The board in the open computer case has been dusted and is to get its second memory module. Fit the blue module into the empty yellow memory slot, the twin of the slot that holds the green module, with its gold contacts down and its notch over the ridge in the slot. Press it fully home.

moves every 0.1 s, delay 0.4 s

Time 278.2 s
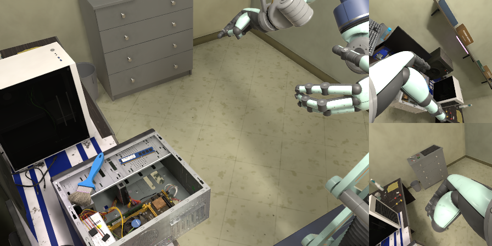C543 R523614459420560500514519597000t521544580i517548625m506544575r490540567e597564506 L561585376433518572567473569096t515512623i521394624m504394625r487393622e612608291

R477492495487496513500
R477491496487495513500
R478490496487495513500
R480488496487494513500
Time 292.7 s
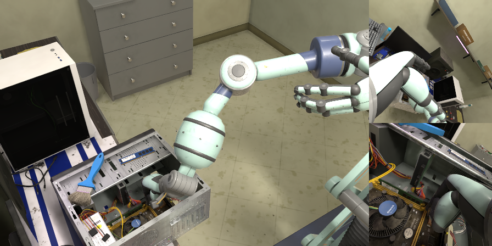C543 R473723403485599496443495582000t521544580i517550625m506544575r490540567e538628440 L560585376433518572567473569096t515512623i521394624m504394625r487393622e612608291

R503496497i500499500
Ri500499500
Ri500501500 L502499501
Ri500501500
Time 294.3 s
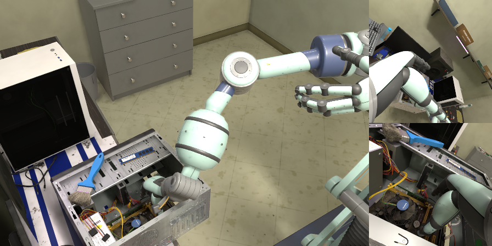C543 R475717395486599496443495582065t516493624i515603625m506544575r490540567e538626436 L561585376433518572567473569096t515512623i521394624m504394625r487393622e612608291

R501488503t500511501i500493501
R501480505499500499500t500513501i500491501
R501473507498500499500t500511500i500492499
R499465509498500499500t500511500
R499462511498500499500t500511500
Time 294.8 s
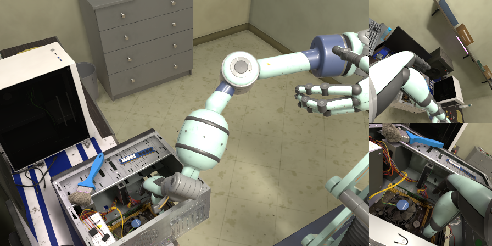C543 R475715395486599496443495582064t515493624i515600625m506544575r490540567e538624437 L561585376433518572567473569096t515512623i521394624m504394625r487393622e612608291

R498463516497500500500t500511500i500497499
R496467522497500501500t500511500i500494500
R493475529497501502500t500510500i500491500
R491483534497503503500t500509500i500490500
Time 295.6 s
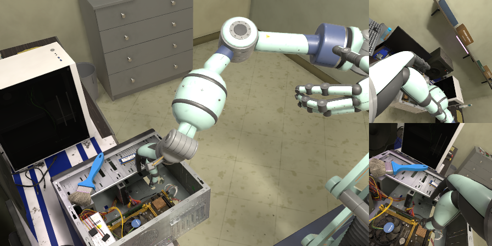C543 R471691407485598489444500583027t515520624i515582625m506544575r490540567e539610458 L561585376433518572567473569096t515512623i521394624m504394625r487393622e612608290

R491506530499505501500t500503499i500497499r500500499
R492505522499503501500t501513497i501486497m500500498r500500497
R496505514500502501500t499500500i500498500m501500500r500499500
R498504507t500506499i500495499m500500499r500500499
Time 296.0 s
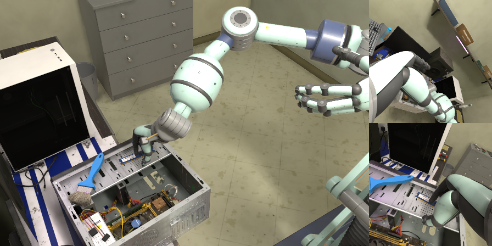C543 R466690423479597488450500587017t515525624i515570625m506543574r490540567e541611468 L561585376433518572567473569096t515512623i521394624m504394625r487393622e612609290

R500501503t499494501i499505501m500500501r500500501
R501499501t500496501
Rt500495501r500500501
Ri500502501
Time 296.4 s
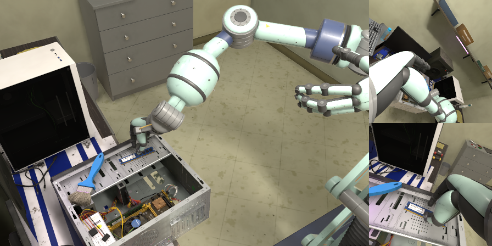C543 R463693432477597488454500589008t515531623i516564624m507543574r490540565e542612470 L561585376433518572567473569096t515512623i521394624m504394625r487393622e612608291

R502499501
hold
hold
R503499501
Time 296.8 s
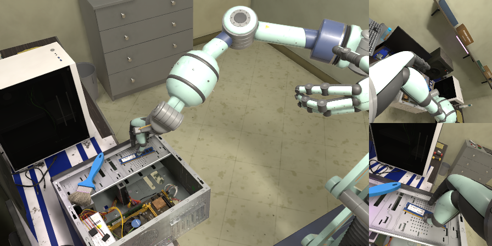C543 R463693432477597488454500589013t515527624i515567626m506543574r490540566e542612470 L561585376433518572567473569096t515512623i521394624m504394625r487393622e612608291

hold
R502499501
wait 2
R501503500
R501506500
R501508500
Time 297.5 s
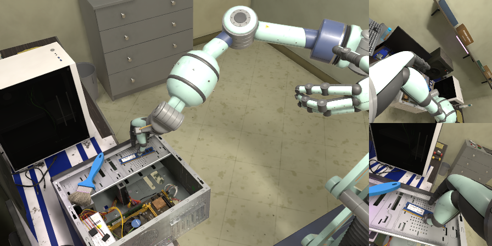C543 R463693432477597488454500589013t515527624i515567626m506543574r490540566e542612470 L561585376433518572567473569096t515512623i521394624m504394625r487393622e612608291

R500507501
R501504501
hold
R502499501
hold
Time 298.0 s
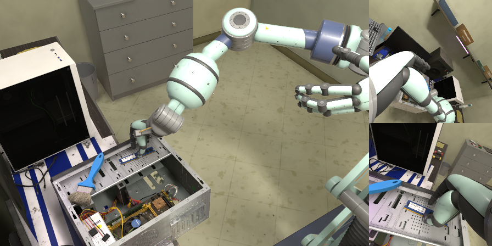C543 R463697432477597488454500589013t515527624i515567626m506543574r490540566e541614469 L561585376433518572567473569096t515512623i521394624m504394625r487393622e612608291

hold
R502500501
R502501501
R502502501e497512490
R502503501e497515491
R502504502
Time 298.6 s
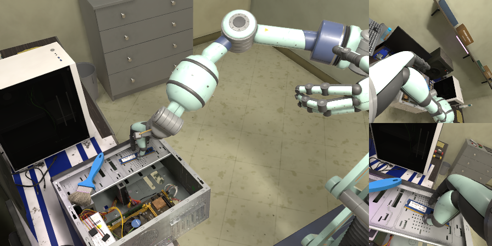C543 R463697432477597488454500589013t515527624i515567626m506543574r490540566e541614469 L561585376433518572567473569096t515512623i521394624m504394625r487393622e612608291

R501503501
R502499501
hold
hold
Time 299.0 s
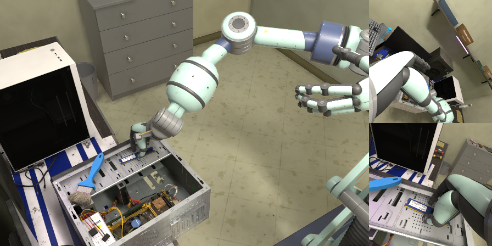C543 R463699432477597488454500589013t515527624i515567626m506543574r490540566e541617470 L561585376433518572567473569096t515512623i521394624m504394625r487393622e612608290

hold
L502499501
hold
Rt500501500i500498500
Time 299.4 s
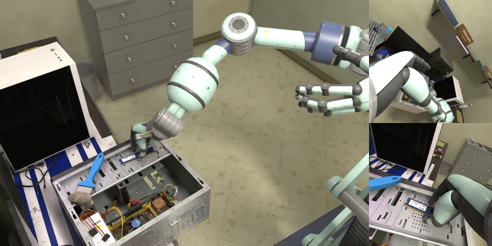C543 R463699432477597488454500589014t515527624i515567626m506543574r490540566e541617470 L561585376433518572567473569096t515512623i521394624m504394625r487393622e612608290

Rt500505500i500494500
hold
R501499501i500494500
Rt500504500i501494500
Ri501494500
R502500501t500504500i500499499
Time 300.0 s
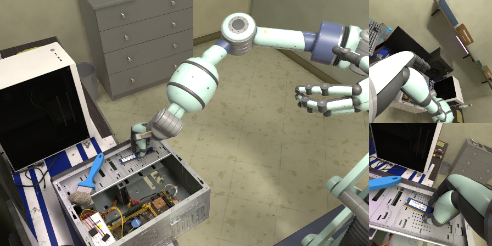C543 R463699432477597488454500589008t515530624i515563626m506543574r490540566e541617470 L561585376433518572567473569096t515512623i521394624m504394625r487393622e612608290

Rt500501500i500497499
Rt500504499i501492498m500500499r500500499
R501501501t501508497i502488497m500500497r500500497
Rt501511497i502488496
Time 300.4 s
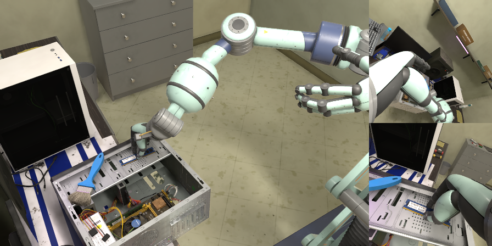C543 R463699432477597488454500589003t515533625i516559626m506543574r490540566e541617470 L561585376433518572567473569096t515512623i521394624m504394625r487393622e612608290

Rt501511496m500500497r500500497
R502500500m500500497r500500497
Rm500500497
Rm500500497r500500497
hold
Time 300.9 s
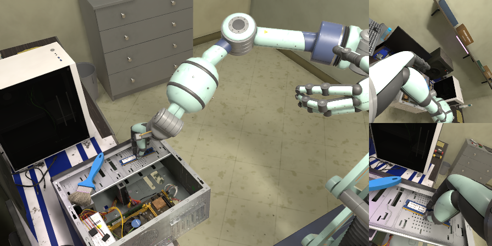C543 R463699432477597488454500589002t515533624i516555625m506544571r490540563e541617469 L561585376433518572567473569096t515512623i521394624m504394625r487393622e612608290

Rm500500497r500501497
hold
Rm500500497r500501498
hold
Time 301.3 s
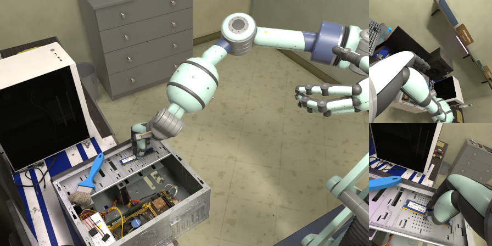C543 R463699432477597488454500589002t516533624i516556626m506544568r490540560e541617470 L561585376433518572567473569096t515512623i521394624m504394625r487393622e612608290

hold
R501499501501500500500m500501498r500501499
R501498500502500501500
R502494500503500502500t500509498i501491497r500501499
R502491500504499503500t500506499i501494498r500501500
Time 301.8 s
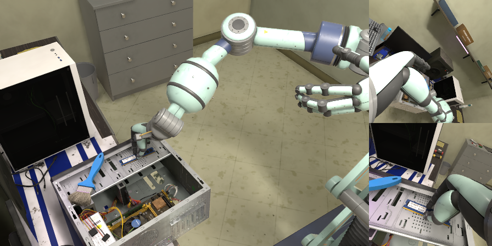C543 R463699432477597488454500589002t516533624i516556626m507544564r490542557e541617470 L561585376433518572567473569096t515512623i521394624m504394625r487393622e612608290

R502491501506499505500t500505499i501495498m500500502r500500502 L502499501
R502493501509499506500m500499503
R501496502512498508500r500499502
R500498501513498509500m500500502r500499502
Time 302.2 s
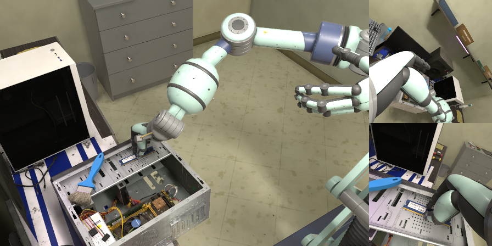C543 R463697432475596492454495588002t516533624i516555625m507545563r490543556e541616469 L561585376433518572567473569096t515512623i521394624m504394625r487393622e612608290

R501499502514498509500
R501498502514498509500t500503499m500500501
R501499503514498510500t500503499i500498500
R501499502512499508500t499499501i499503502m500499508r500499507
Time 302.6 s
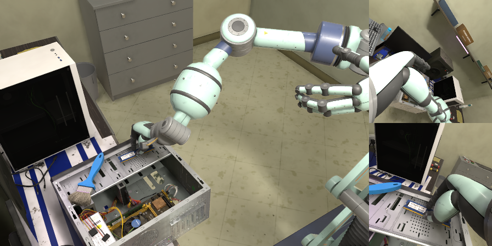C543 R462695433463592509453473584000t516536624i517551624m507544566r490542559e540616465 L561585375433518572567473569096t515512623i521394624m504394625r487393622e612609290

R501499501506499504500t499501502i499500502
Rt499502501i500499501r500499505
Rt500505500
R503498501t500499500i499504500 L502499501
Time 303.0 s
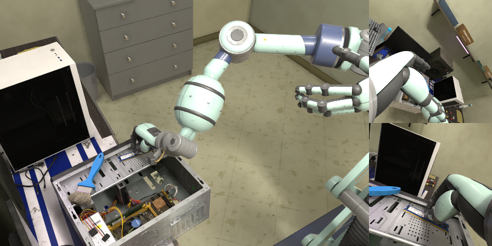C543 R461695434452585524455453576000t515537624i516553625m507543571r490541563e539618459 L561585375433518572567473569096t515512623i521394624m504394625r487393622e612609290

R504498501502498501500t500495500i499508500
R505498502504497501500t500494500
R505499503505497501500
R505498502504497501500
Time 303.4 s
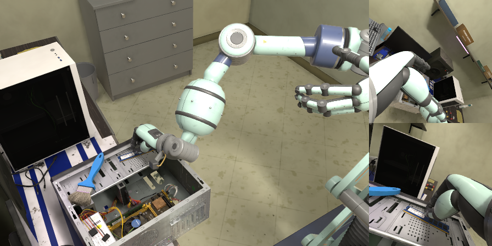C543 R461695434452584524455453576000t515539625i516552626m507543574r490540566e539618458 L561585376433518572567473569096t515512623i521394624m504394625r487393622e612609290

hold
hold
hold
Rt501500500i500502500
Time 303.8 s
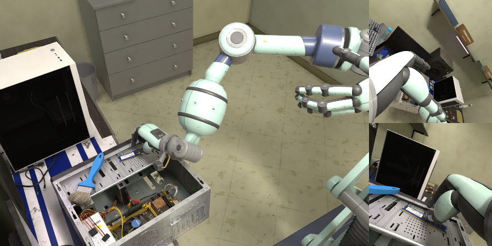C543 R463694434450582527452448570003t515533625i516559626m507543574r490540566e539618459 L561585375433518572567473569096t515512623i521394624m504394625r487393622e612609290

Rt520509498i499519501m499500509r500499503
Rt541525489i499546496m497518539r499502523
Rt547541473i507568481m495566549r496534551
Rt529551460i507559474m496598522r493587539
Rt498549459i509533479m501589487r493601503
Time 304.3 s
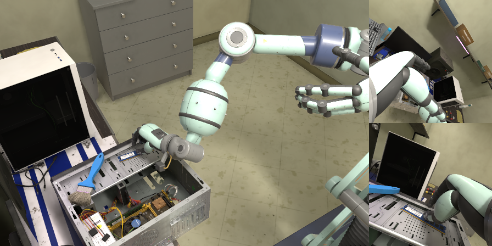C543 R463694434449582527452447570004t527538624i515571627m506543581r490539568e539617459 L561585375433518572567473569096t515512623i521394624m504394625r487393622e612609290

Rt490530475i506512490m503547476
Rt498510489i504504496m502511491r500516490
Rt501496502i498489511m500486510r501498502
Rt497482511i491456526m499444521r501470517
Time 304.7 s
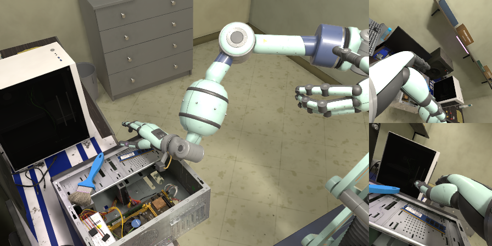C543 R463694434449582527452447570032t567590586i522637604m502637616r483619616e539617459 L561585375433518572567473569096t515512623i521394624m504394625r487393622e612609290

Rt484469513i491425525m501407495r504424507
Rt472459505i496426511m502415461r507409469
Rt469462494i500455500m502454453r506437451
Ri501484497r503479458
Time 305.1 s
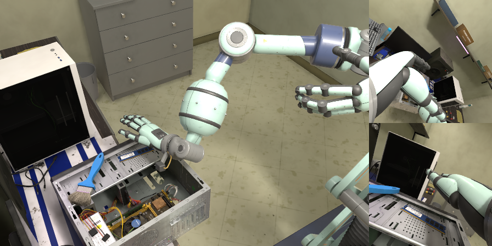C543 R463694434449582527452447570016t559595581i521625614m504628620r483631609e539617459 L561585375433518572567473569096t515512623i521394624m504394625r487393622e612609290

Rt489487496i500497499
Rt494495498i500496499m500500495r500500494
Rt497498499i500497499
R501501501501500500500t499499499i500497499
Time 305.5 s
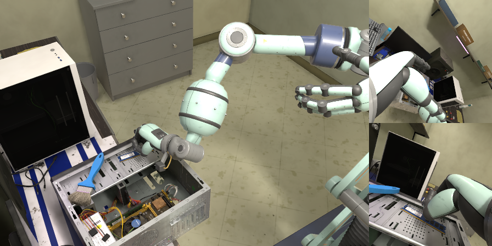C543 R463694434449582527452447570000t528549584i516554626m506544579r490540572e539617459 L561585375433518572567473569096t515512623i521394624m504394625r487393622e612609290

R501503502t499499499
R501506501
R501506501
R501505501
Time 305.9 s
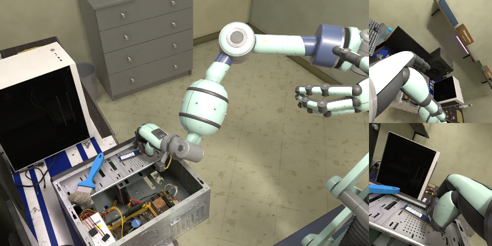C543 R463695434449582527452447570000t522545581i517549625m506544574r490540566e539618459 L561585375433518572567473569096t515512623i521394624m504394625r487393622e612609290

R501503501
hold
hold
hold
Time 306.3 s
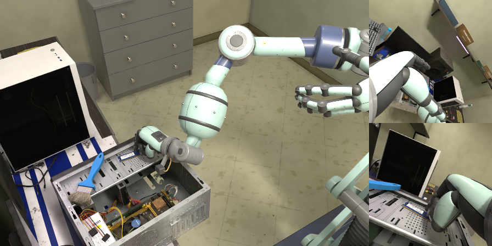C543 R463697434450582528452447570000t521544581i517548624m506544574r490540566e538619458 L561585375433518572567473569096t515512623i521394624m504394625r487393622e612609290

R502500501
R502501501
R501502501
R501503500
R502503500
R502503501i500499500
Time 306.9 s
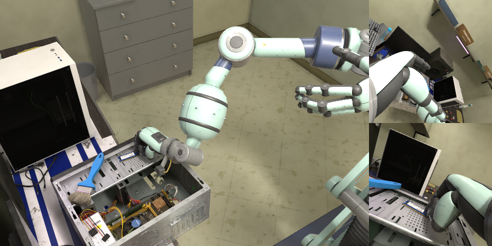C543 R463698434450582528452447570000t521544581i517548624m506544574r490540566e538620458 L561585375433518572567473569096t515512623i521394624m504394625r487393622e612609290

R501499501
R501498502 L501500501
hold
hold
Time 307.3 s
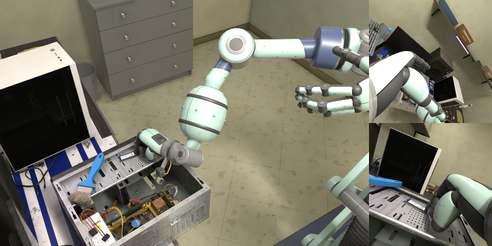C543 R463699434449582528452447570000t521544581i517549625m506544574r490540566e538621457 L561585375433518572567473569096t515512623i521394624m504394625r487393622e612609290

hold
hold
R502500501i500501500
R502501500
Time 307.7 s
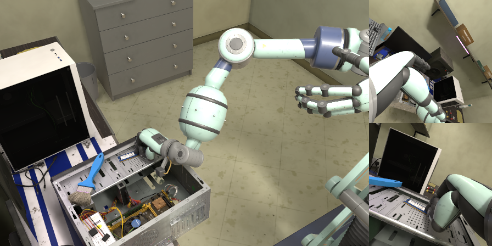C543 R463699434449582528452447570000t521544581i517547624m506544574r490540566e538621457 L561585375433518572567473569096t515512623i521394624m504394625r487393622e612609290

R504501498500500499500
R505500496i500502501
R506500494i499502501
R506500493
R507500494i500498499
R506499495499500499500i500497499
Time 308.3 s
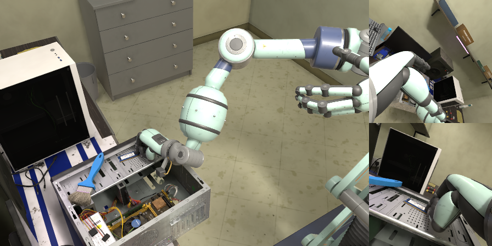C543 R464699433450582528452447570000t521544581i517548625m506544574r490540566e538621457 L561585375433518572567473569096t515512623i521394624m504394625r487393622e612609290

R504494497495500497500i500498499
R502489499490500494500
R501484502487500491500i501496499
R500482503485500489500i500498500
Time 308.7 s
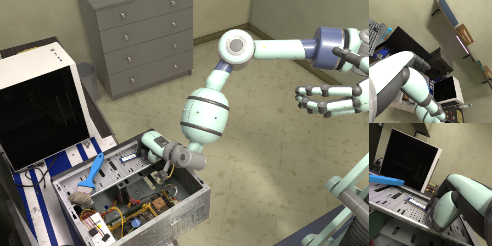C543 R465700431450582528451447570000t521544581i517552626m506544574r490540566e538621455 L561585375433518572567473569096t515512623i521394624m504394625r487393622e612609290

R500481503484500489500
R500482504485500489500
R500485503488499491500
R500488503490500493500
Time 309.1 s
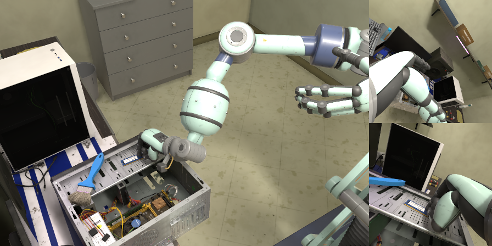C543 R466696430459590514447464577000t521544581i517549625m506544574r490540566e540615464 L561585375433518572567473569096t515512623i521394624m504394625r487393622e612609290

R501493502495500496500
R501497501
R501499501500500500500
hold
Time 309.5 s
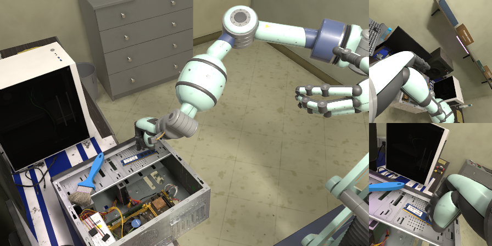C543 R466689430472596495443488581000t521544581i517547624m506544574r490540566e543612473 L561585375433518572567473569096t515512623i521394624m504394625r487393622e612609290

hold
hold
Rt500501502i500504502
Rt499500514i498518504
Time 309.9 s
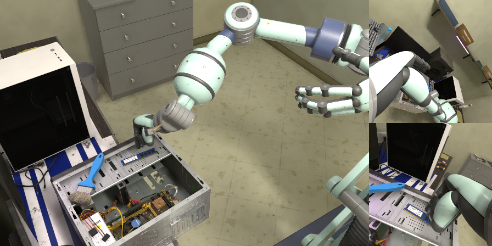C543 R466688430474596492443492582000t521544581i517547624m506544574r490540566e543611474 L561585375433518572567473569096t515512623i521394624m504394625r487393622e612609290

Rt497484536i497538504
Rt495455540i498549499
Rt495446525i500540495
Rt497461507
Rt499482498
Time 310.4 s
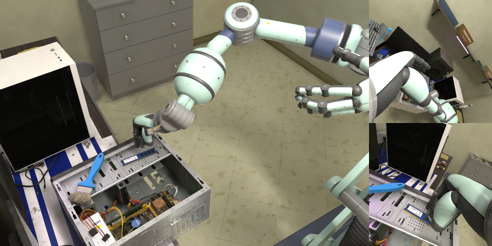C543 R466688430474596492443491582000t520542598i515566628m506544574r490540566e543611474 L561585375433518572567473569096t515512623i521394624m504394625r487393622e612609290

hold
hold
R501501501499501500500t500506501i500499500
R501502502499502499500t500510501i500496500
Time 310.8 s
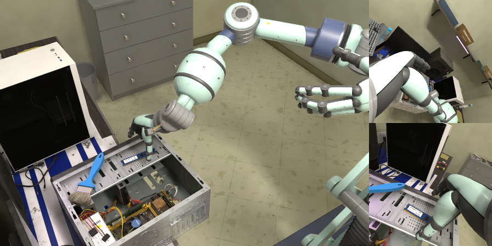C543 R466688430474596492443491582068t515490624i515601625m506544574r490540566e543611474 L561585375433518572567473569096t515512623i521394624m504394625r487393622e612609290

R500505502498504498500t500512501i500493500
R499507503497505498500t500511501i500493499
R499508503496506498500t500511500
R499507503496506498500t500511500i500495499
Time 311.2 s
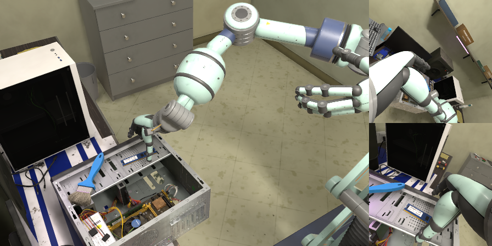C543 R466689430475596492444493583061t515494624i515597626m506544574r490540566e543612474 L561585375433518572567473569096t515512623i521394624m504394625r487393622e612609290

R499505502497505499500t500511500i500493500
R500503502499503499500t500511500i500490500
R501501501t500510500i500489500
R501500501500500500500t500509500i500489500
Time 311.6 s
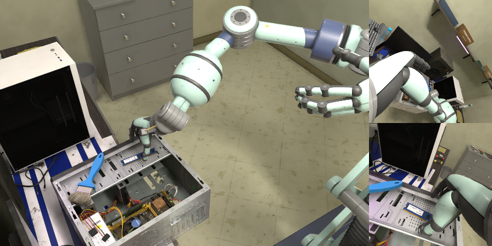C543 R465693431477597489451499587043t515508624i516589625m506544574r490540566e542614472 L561585375433518572567473569096t515512623i521394624m504394625r487393622e612609290

Rt500508500i500489500
Rt500500499i500496500
Rt501515496i501483496m500500498r500500498
Rt500499500i499498500m501500500r500500499
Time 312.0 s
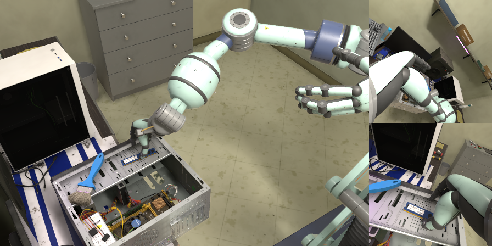C543 R464694431477597488454500589024t515521624i516576625m506544574r490540566e542614471 L561585375433518572567473569096t515512623i521394624m504394625r487393622e612609290

R502502501t500501501i499499500m500500501
R502505501500501500500t501506499i501493498m500499500
R502507501t502522493i504477492m500500497r500500497
R502505501499501500500t500499501i500502501m500500501r500500501
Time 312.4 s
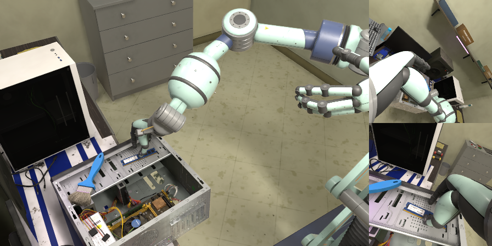C543 R464694431477597488454500589008t516530623i516563624m506544573r490540565e542614471 L561585375433518572567473569096t515512623i521394624m504394625r487393622e612609290

R502502501t499490503i498512504m500500502
Ri497514504m500500502
hold
hold
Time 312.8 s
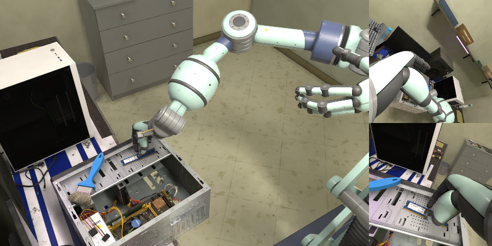C543 R464697431477597488455500589000t516539621i518553621m506543572r490540564e542616471 L561586375433518572567473569096t515512623i521394624m504394625r487393622e612609290

hold
R501501500
R501502500
R501503500501500501500
R501503500
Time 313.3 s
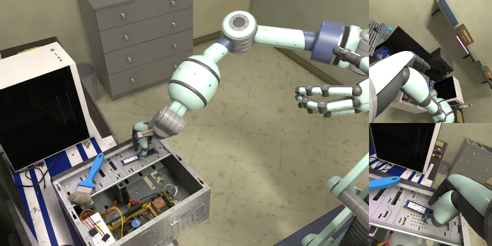C543 R464697431477597488455501589014t515526625i515567625m506543574r490540566e542616471 L561585375433518572567473569096t515512623i521394624m504394625r487393622e612609290

R502503500
R502503501
R501503501
R502499501 L501500501
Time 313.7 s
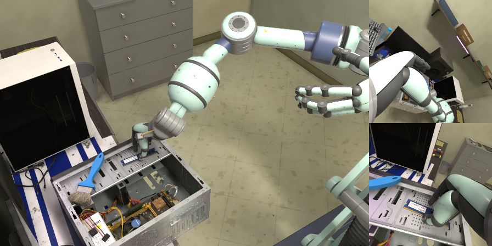C543 R464698431476596489455500589014t515526625i515567625m506543574r490540566e541617470 L561585375433518572567473569096t515512623i521394624m504394625r487393622e612609290

hold
hold
R501499501
hold
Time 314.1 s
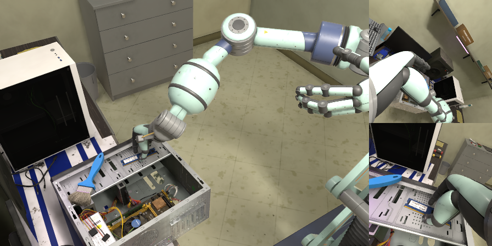C543 R464699430476596488455500589013t515527624i515567625m506543574r490540566e541617469 L561585375433517572567473569096t515512623i521394624m504394625r487393622e612609290

hold
Rt500503500i500498500
Rt500506500i500495500
Ri500495500 L502499501
Rt500505500i501495500
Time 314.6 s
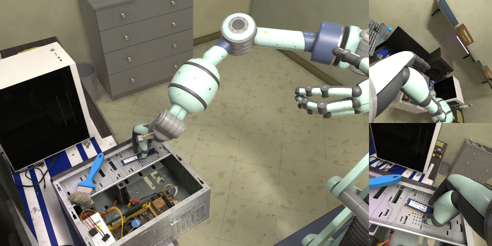C543 R464699431476596489455500589014t515526625i515567625m506543574r490540566e541617469 L561586375433518572567473569096t515512623i521394624m504394625r487393622e612609290

Rt500505500i501494500
Rt500505500
Rt499505500i500494500
Rt499501500i500493500
R501500501i501493499
